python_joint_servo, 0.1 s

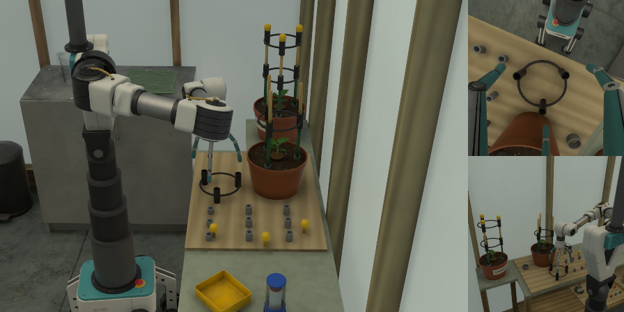R joints 88 34 -107 133 77 -79 25, 393 -36 920, -1 -1 -100, 25 97 -1, 175, tips 0 -96 200, 83 48 200, -84 48 200. Torso joints 424. Base. Camera 255 -1845 2074, 10 85 -52, 99 -11 0
arm.servo_j([1.544, 0.587, -1.859, 2.317, 1.340, -1.377, 0.442])
arm.gripper.move(0.175)
arm.move_thumb(0.000, -0.096, 0.200)
arm.move_index(0.083, 0.048, 0.200)
arm.move_middle(-0.084, 0.048, 0.200)
torso.move(0.424)
base.move(0.000, 0.000, 0.000)

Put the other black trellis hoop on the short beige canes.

arm.servo_j([1.502, 0.601, -1.898, 2.282, 1.273, -1.338, 0.393])
arm.move_middle(-0.083, 0.048, 0.200)
torso.move(0.425)
